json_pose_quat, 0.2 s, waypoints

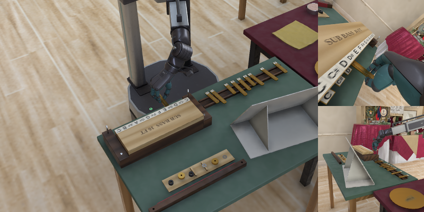R 577 -376 75, 0 -5 -100, 2 -100 5, 13, tips 15 33 122, 24 62 123, 6 61 123, -8 29 64, -17 31 57. Base. Camera 1743 -938 1334, -64 30 -71, 48 87 -7
{"arm": {"position": [0.577, -0.376, 0.075], "rotation": [0.027, 1.000, 0.010, -0.001], "gripper": 0.013, "thumb": [0.015, 0.033, 0.122], "index": [0.024, 0.062, 0.123], "middle": [0.006, 0.061, 0.123], "ring": [-0.008, 0.029, 0.064], "little": [-0.017, 0.031, 0.057]}, "base": [0.000, 0.000, 0.000]}

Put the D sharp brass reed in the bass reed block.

{"arm": {"position": [0.582, -0.376, 0.075], "rotation": [0.026, 1.000, 0.009, 0.001], "gripper": 0.000, "thumb": [0.017, 0.046, 0.116], "index": [0.023, 0.056, 0.121], "middle": [0.006, 0.054, 0.120], "ring": [-0.008, 0.029, 0.062]}}
